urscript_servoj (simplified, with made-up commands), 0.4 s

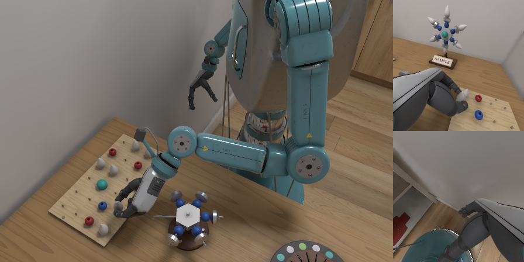R joints -19 26 -16 72 82 -28 3, 195 -227 562, -16 77 -61, 78 -28 -56, 96, tips 15 -12 123, 21 106 124, 4 106 125. L joints -5 27 -4 115 -15 -67 125, 471 390 832, 73 -16 -66, -9 -99 15, 8, tips 15 -31 124, 16 -63 125, 6 -44 64. Torso joints 317. Base. Camera 333 858 1598, -7 -67 -74, -99 10 0
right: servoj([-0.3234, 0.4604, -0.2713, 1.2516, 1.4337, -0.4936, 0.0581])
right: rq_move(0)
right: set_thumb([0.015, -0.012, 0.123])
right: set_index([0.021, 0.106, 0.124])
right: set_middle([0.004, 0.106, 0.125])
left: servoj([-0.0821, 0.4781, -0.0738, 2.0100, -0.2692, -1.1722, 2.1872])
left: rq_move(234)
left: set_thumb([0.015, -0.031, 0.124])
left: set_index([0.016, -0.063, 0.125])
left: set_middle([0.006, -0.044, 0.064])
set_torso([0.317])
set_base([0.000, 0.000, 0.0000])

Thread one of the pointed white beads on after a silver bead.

right: servoj([-0.3246, 0.4613, -0.2716, 1.2549, 1.4306, -0.4927, 0.0623])
left: servoj([-0.2283, 0.5376, 0.2012, 2.1918, 0.1349, -1.2309, 2.2248])
left: rq_move(255)
left: set_thumb([0.017, -0.041, 0.121])
left: set_index([0.017, -0.054, 0.122])
